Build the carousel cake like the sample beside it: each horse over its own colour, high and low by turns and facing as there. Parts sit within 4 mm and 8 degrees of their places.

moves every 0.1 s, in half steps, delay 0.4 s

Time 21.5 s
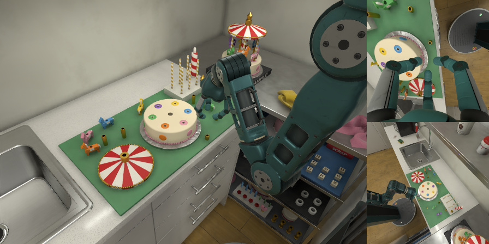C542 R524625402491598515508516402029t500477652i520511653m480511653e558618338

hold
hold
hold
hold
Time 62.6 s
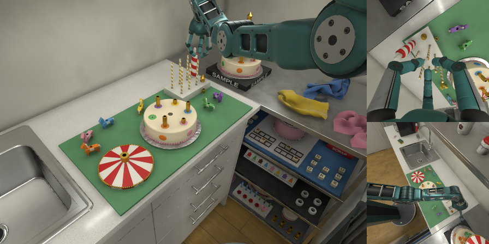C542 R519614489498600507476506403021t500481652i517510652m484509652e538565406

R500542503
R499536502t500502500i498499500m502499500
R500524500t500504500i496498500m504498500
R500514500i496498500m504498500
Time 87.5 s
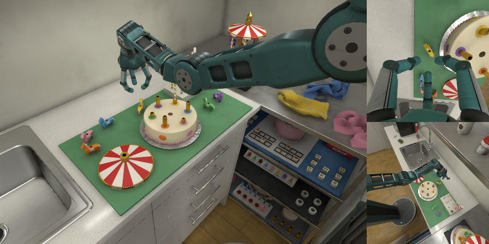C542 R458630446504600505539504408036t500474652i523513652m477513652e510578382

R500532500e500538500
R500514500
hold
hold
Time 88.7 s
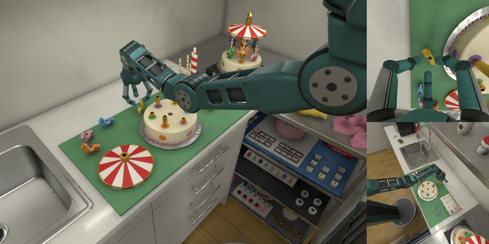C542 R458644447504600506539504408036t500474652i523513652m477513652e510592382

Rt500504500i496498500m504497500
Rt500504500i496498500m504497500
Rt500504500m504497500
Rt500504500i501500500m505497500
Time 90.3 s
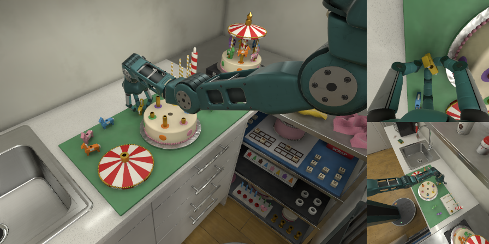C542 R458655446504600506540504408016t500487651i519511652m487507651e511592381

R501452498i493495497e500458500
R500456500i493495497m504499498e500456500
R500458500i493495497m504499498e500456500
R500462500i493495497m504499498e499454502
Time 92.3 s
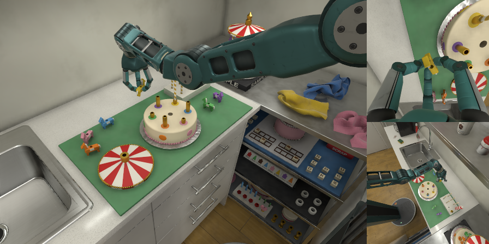C542 R461630446504600506516505401016t500487652i519511652m487507652e510572380

R521480493509584517500i494493497m505501499
R519480492514582524500i494493497m505501499
R521484493520576533500i494493497m505501499
R519486492525568540500i494493496m505501498
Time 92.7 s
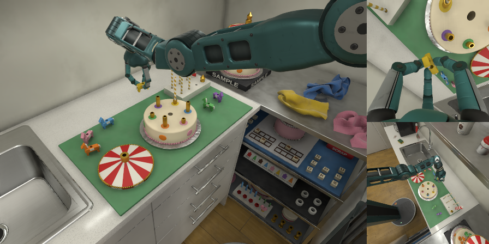C542 R464625445502600507459507409016t500487652i519511652m487507652e505564382

R519488492527562547500i494493496m505501498
R519488492528558555500i494493496m505501498
R518488494529554561500i494493497m505501499
R518490494526552564500i494493497m505502499
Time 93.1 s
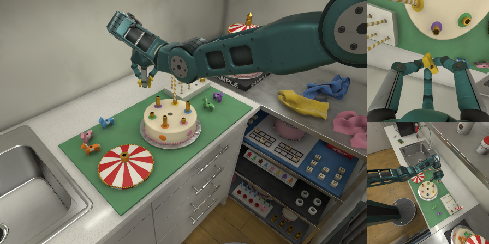C542 R468621444490597521412501452016t500487652i519511652m487507652e507568381

R518488494519552566500i494493497m505501498
R519486495510550569500i494493497m505501498
R519486495498550570500i494493497m505502498
R521484496487550569500i494493497m505502499
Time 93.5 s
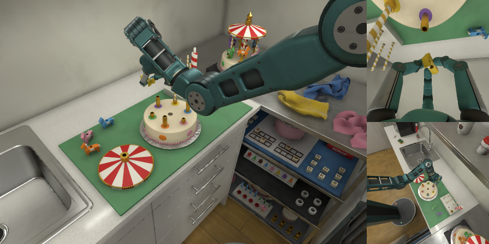C542 R471618443468582548405470488016t500487652i519511652m487507652e518586373

R521484496478550567500i494492497m505502499
R521482496469550565500i494492497m505502499
R522482495463550563500i494493497m505501499
R522482495462548561500i494493496m505501498
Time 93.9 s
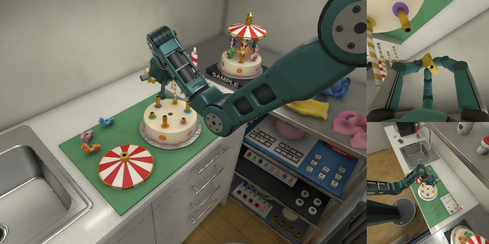C542 R475615442454560566431429516016t500487651i519511652m487507651e529597365

R522484495460548560500i494493497m505501498
R521482496459548559500i494493497m505501498
R522482495457548558500i494493497m505502499
R522482495454550555500i494493497m505502499
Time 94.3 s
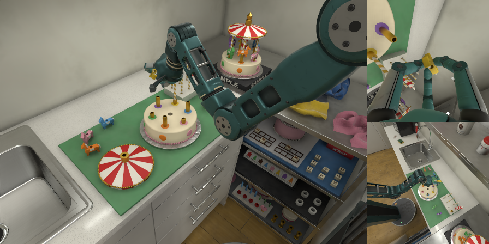C542 R479611441453554570479416551016t500487651i519511652m487507652e536600365

R524484496451550553500i494492497m505502499
R522484497450552547500i494492496m505501498
R521484496447554542500i494493496m505501498
R521484496443556534500i494493496m505501498
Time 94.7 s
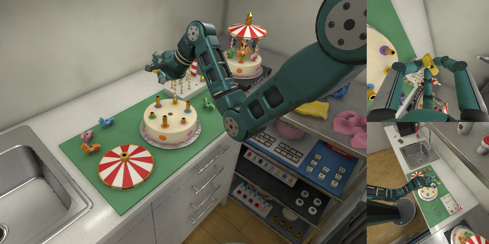C542 R484608440455555570532437571016t500487651i519511652m487507652e542602366

R521486496439556523500i494493497m505501499
R520490498435550505500i494493497m505502499
R518494499433544488500i494493497m505501499
R517500501433536478500i494493497m505501498
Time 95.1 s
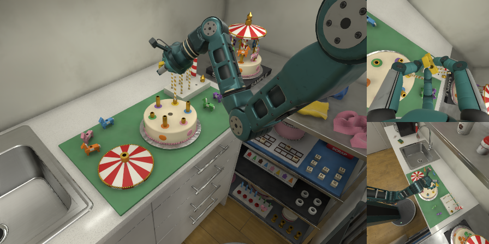C542 R489605439461567563573480566016t500487651i519511652m487507652e546603366

R514506501440528473500i494493497m505501498
R509510502453516476500i494493497m505501498
R504512501466508481500i494492497m505502499
R501514498483504489500i494492497m505502499
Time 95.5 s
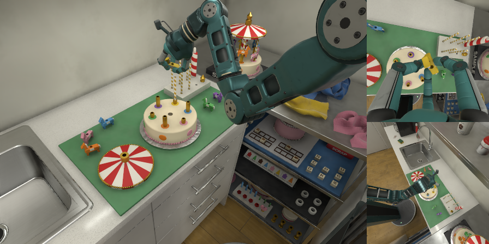C542 R493604438479590538592505540016t500487651i519511652m487507652e543597376

R501512498494502495500i494493497m505502499
R501510498i494493497m505501498
R500508500i494493497m505501498
R500506500i494493497m505501498
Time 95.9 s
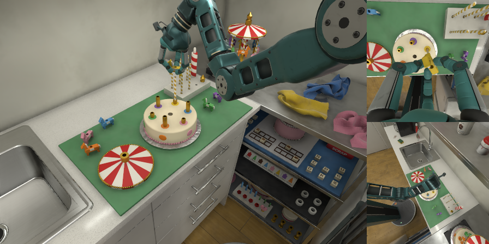C542 R495606438497599510596500529016t500487651i519511652m487507652e538586387

R500504500i494493497m505502499
Ri494493497m505502499
Ri494493497m505502499
Ri494492496m505501498
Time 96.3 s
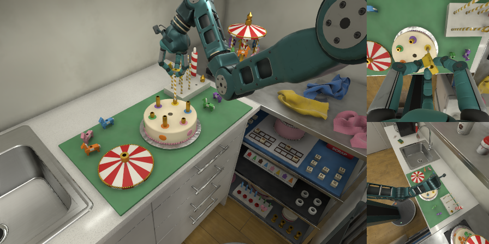C542 R495608438498600508596500528016t500487651i519511652m487507652e537586387

Ri494492496m505501498
Ri494493497m505501499
R496504499i494493497m505501499
R496508499i494493497m505501499
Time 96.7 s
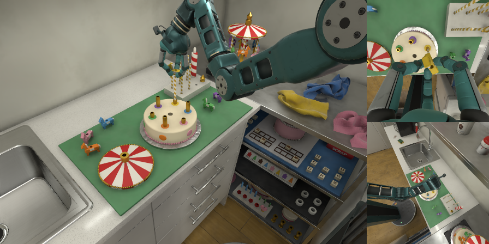C542 R495609438498600509596500528016t500487651i519511652m487507652e537586387

R497510498i494493497m505501498
R500510497i494493497m505501498
R498510499i494493497m505501498
R500512500i494492497m505502499
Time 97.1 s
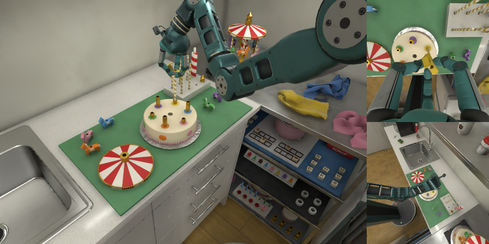C542 R495609438498600509596500528016t500487651i519511652m487507652e537586387

R500516500499498502500i494492497m505502499
R502524501497496500500i494492497m505502499
R502534501497494500500i494493496m505501498
R502548501496494502500i494493496m505501498
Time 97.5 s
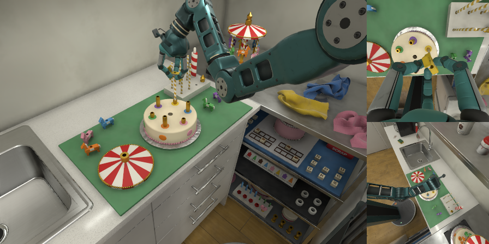C542 R495611437498600509596500528016t500487651i519511652m487507652e537587386

R500562500i494493496m505501498
R502570501497498500500i494493497m505501499
R500568500i494493497m505501499
R500556500i494493497m505501498
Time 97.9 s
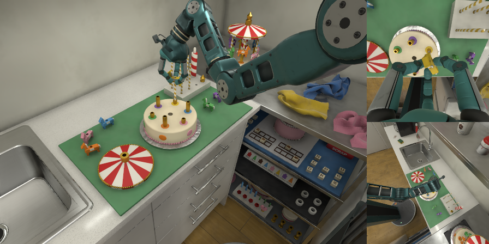C542 R495617437497600507595501531016t500487651i519511652m487507652e538588385

R500538500i494493497m505501498
R500522500i494493497m505501498
R500514500i494493497m505502499
R500510500i494492497m505502499
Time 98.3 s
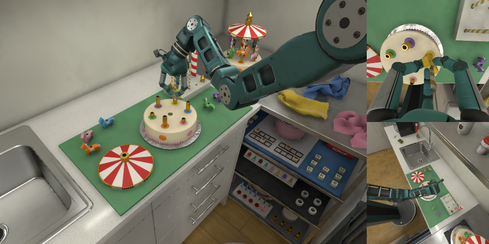C542 R495629438497600505595502532016t500487651i519511652m487507652e540591383

Ri494492497m505502499
R501504498i494493497m505501498
Ri494493497m505501498
R500502500i494493497m505501498
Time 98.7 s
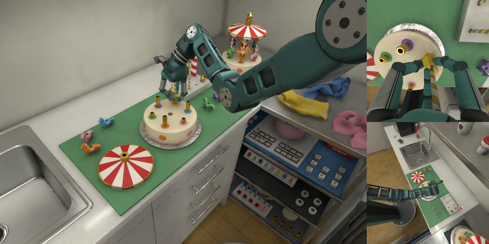C542 R495635438497600505595502532016t500487651i519511652m487507652e540592382

Ri494493497m505502499
Ri494493497m505502499
Ri494493497m505502499
Ri494493497m505501499
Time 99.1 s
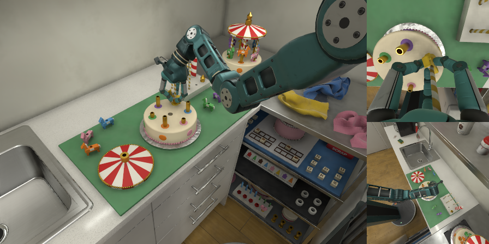C542 R495636437497600505595502532016t500487651i519511652m487507652e541592381

Rt500501499i496495498m503501499
Rt500501500i499499500m501500500
Rt500499500i501500500m499500500
Rt500498500i501501500m498501500
Rt500497500i502501500m498501500
Rt500497500m497502500
Rt500491500i505503499m493504500
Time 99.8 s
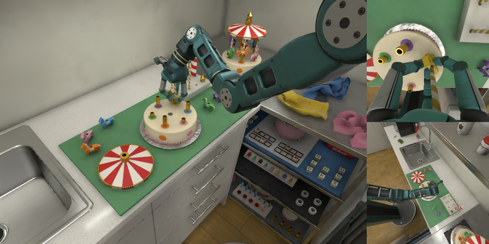C542 R495636437497600505595502532017t500487651i519511653m487507652e540592381

Rt500491501i504502500
Ri502501500m495503501
Ri499499500
R500496500i498499500
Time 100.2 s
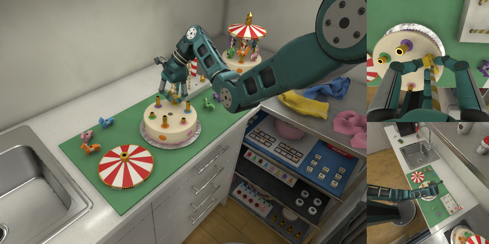C542 R495636438497600505595502532023t500483652i522512653m484509652e541592381

R500486500i498499500
R500470500
R500446500
R500424500
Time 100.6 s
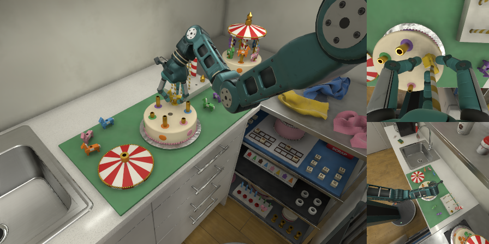C542 R495636437497600505595502532035t500475652i524514652m479512653e541592381

R500404500
R500398500502502501500t500505500i496498500m504497500
R500408503503504502500m505497500
R503428510503512502500i496497500
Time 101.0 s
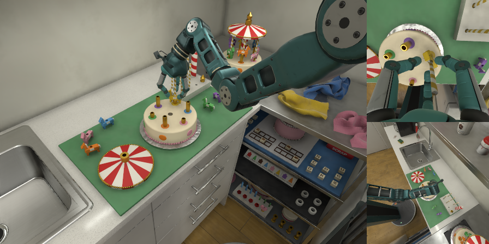C542 R495628437497600505595502532034t500475652i522513652m479512653e540591382

R506450525499526502500t500502499i497498499m504498498
R510470546494542501500t500501500i499499500m501500500
R512490566491558498500i499499500
R515504581491572498500
